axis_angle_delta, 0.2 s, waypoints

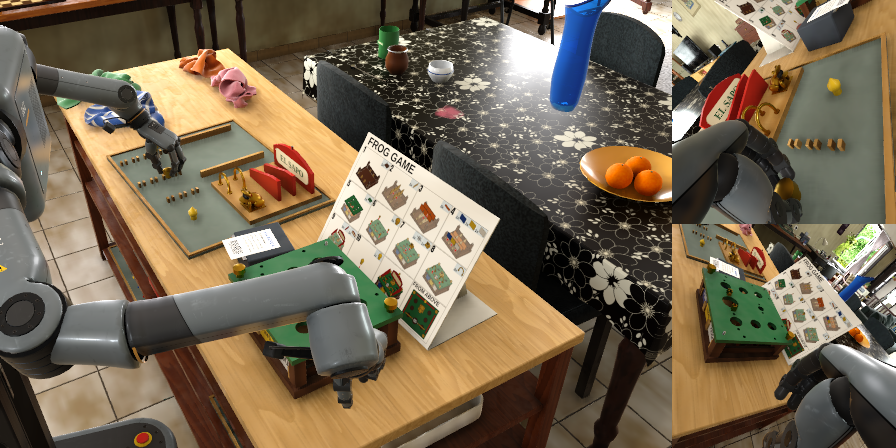R 530 -512 242, 0 0 -100, 55 84 0, 34, tips 17 22 123, 26 72 125, 6 72 125, -13 41 66. L 332 502 58, 0 0 -100, -88 48 0, 18, tips 17 -30 123, 25 -65 124, 6 -64 124, -13 -41 58. Base. Camera 326 -1125 983, 23 78 -58, 96 -29 -1

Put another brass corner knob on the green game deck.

right position: 0.0 0.0 0.0; gripper: 3.4; thumb: 0.0 0.0 0.0; index: 0.0 0.0 0.0; middle: 0.0 0.0 0.0; ring: 0.0 0.0 0.0
left position: 0.2 -0.3 5.0; rotation: 0.19 -0.48 -0.86 0.1; gripper: 0.3; thumb: 0.1 -1.4 -0.4; index: 0.0 0.6 -0.2; middle: 0.0 0.9 -0.3; ring: 0.0 -0.1 -0.1
base: 0.0 0.0 0.0
